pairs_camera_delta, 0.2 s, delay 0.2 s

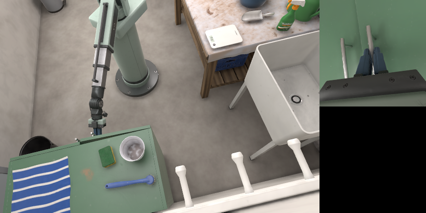R -390 197 1217, -1 98 18, 99 3 -12, 12. Camera 1346, -10 -41 -90

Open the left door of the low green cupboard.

position x=+1 y=-51 z=+24 rotation rx=+1.0 ry=+3.0 rz=+6.4 grip=-12
